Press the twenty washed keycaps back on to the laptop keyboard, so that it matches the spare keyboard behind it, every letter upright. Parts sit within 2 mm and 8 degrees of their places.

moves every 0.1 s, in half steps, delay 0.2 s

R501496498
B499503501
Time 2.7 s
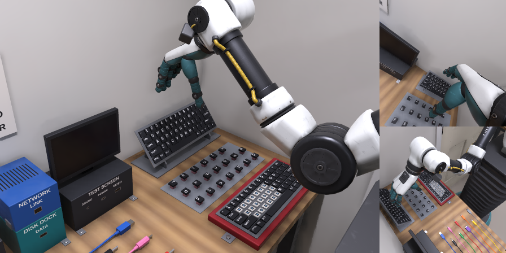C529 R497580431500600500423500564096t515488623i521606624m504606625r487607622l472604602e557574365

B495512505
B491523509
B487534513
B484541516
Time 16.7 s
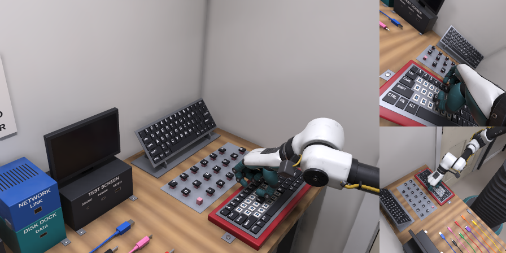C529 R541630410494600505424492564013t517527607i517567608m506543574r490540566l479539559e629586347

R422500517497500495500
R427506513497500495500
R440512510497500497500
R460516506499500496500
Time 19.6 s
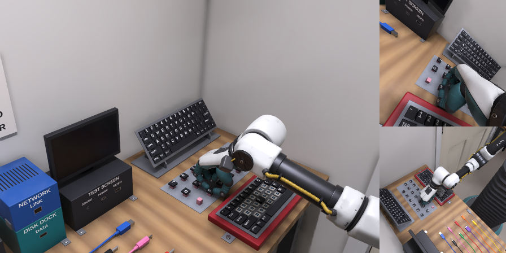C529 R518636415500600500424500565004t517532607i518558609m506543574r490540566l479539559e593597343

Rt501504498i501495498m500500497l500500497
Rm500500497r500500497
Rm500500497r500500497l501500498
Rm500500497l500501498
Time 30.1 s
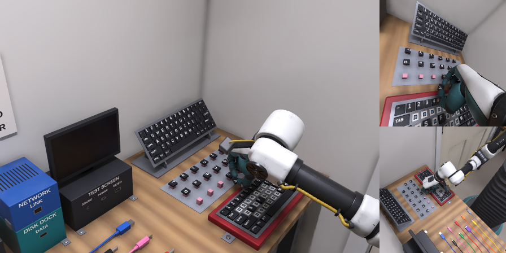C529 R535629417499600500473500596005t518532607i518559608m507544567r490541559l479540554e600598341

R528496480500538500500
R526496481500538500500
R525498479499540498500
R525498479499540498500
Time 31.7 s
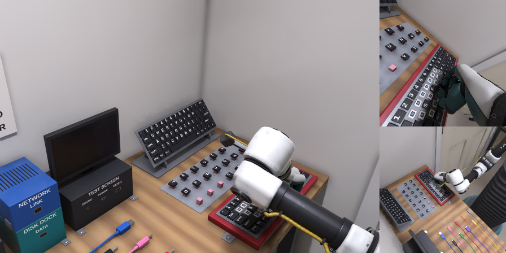C529 R552632404500600500565500576005t518532607i518559608m507544567r490541559l479540554e593602330

hold
R499498498
R501498496
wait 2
R499498498
hold
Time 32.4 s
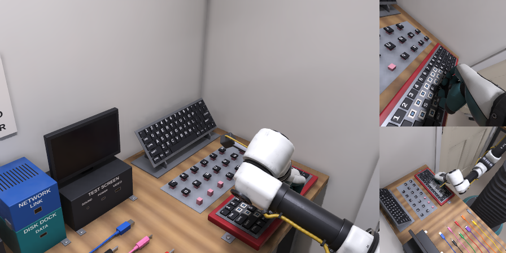C529 R553633404500600500565500576005t518532607i518559608m507544567r490541559l479540554e593602330

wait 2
Rt499502499i500497499r500501500
Rt500501500i500499500r500501500
Rt500499500i500501500r500499500
Rt500496500i500503500r500499500
Rt500494500i499506500
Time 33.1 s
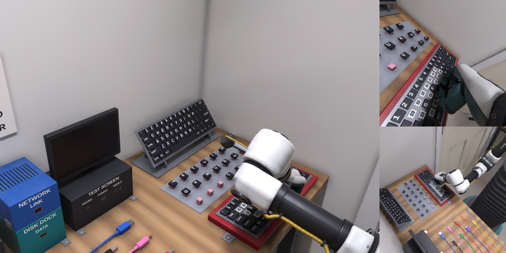C529 R553633404500600500565500576005t517532607i518559608m507544567r490541559l479540554e593602330

Rt500496500i499507500m500499503r500500502l500500502
Rm500499505l500499504
Ri500502499m500500506
Rr500500502l501499503
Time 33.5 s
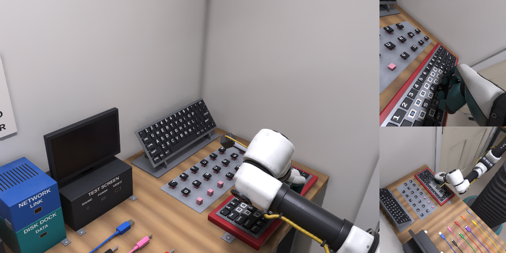C529 R553633404500600500565500576012t518527607i518565608m507544567r490541560l479540554e593602330

R500492500503500497500m500500503r500500502
R503486503507500494500r500500502l500500502
R508488514508500492500r500500502l500500501
R513494524510500491500r500500502
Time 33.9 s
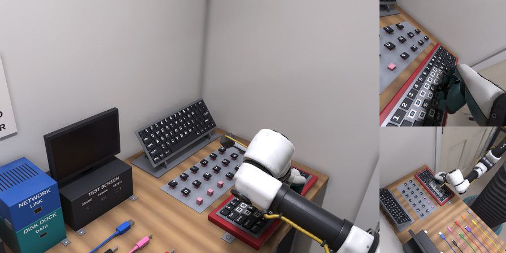C529 R553633404500600501565499576013t518527607i518567607m507544573r490540563l479539559e593602329

R509502518r500500502
R504508507
R499508498
R499506496
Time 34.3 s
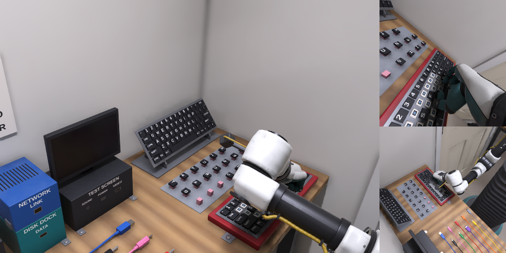C529 R555632408506600506564492576013t518527607i518567607m507543574r490540565l479539560e593601331

R499506496
R499504498
hold
hold
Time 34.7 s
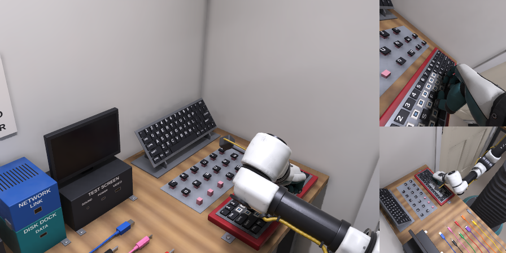C529 R555633408505600506564492576012t518528606i518567607m507543574r490540566l479539560e593602330

R502492499
R502482499500498500500t500499501
R498474501500488500500
R494474502500478500500
R489480507500470500500
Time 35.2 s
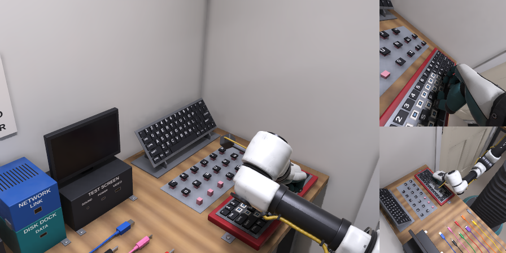C529 R555633408505600506564492576013t518527607i518567607m507543574r490540566l479539560e593601331

R487488512500464500500
R481494515498462501500
R480496518499462502500
R477496521499462502500
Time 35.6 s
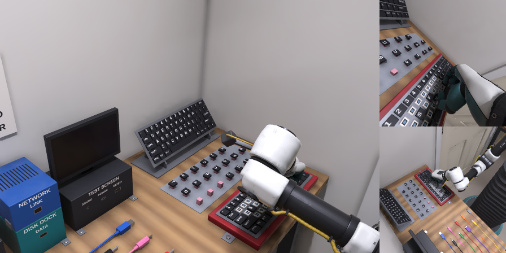C529 R553629410504600507548492587013t517527607i518567607m507543574r490540566l479539560e597601332

R477496521498462501500
R477496521498462501500
R477496521499462502500
R477496521499462502500
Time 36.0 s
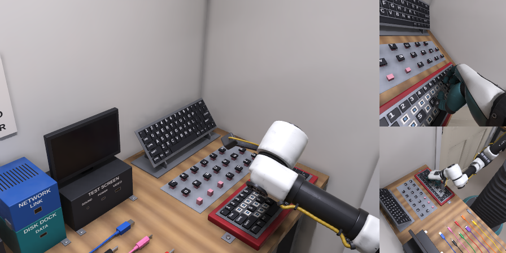C529 R549629414502600506523494597013t517527607i518567607m507543574r490540566l479539560e601600335

R479496522498462501500
R479496522500462500500
R477496521498462501500
R477496521498462501500
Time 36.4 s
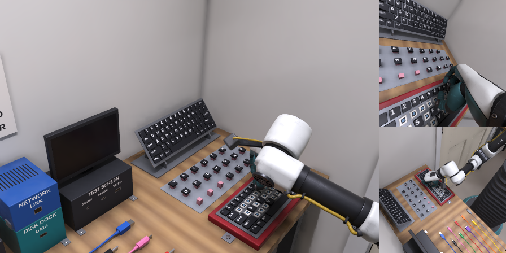C529 R544628419500600504496496600013t517527607i518567607m507543574r490540566l479539560e605598340

R477494523498462501500
R477496523498462501500
R477496521498462501500
R477498521500462500500
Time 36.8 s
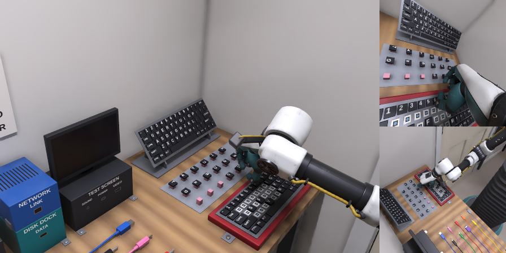C529 R540628424499600503469497595013t517527607i518567607m507543574r490540566l479539560e607595346

R476502519500462500500
R480508518499462498500
R483512515498462499500
R488518509498466501500
